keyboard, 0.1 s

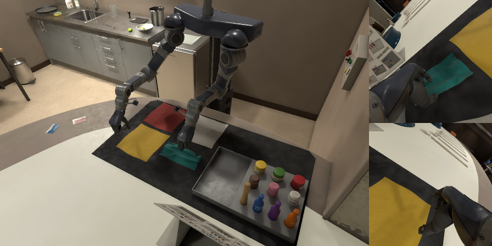R -390 912 941, 10 99 -7, -49 -1 -87, 58, tips 15 -3 125, 15 97 126, 7 43 74, -10 40 66, -22 39 60. L -41 944 854, 2 100 3, 51 -4 86, 19, tips 15 -23 124, 15 -71 125, 6 -44 74, -10 -40 66, -22 -39 60. Base. Camera 989, -3 67 74, 100 4 0

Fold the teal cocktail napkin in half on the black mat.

L> d1 f5
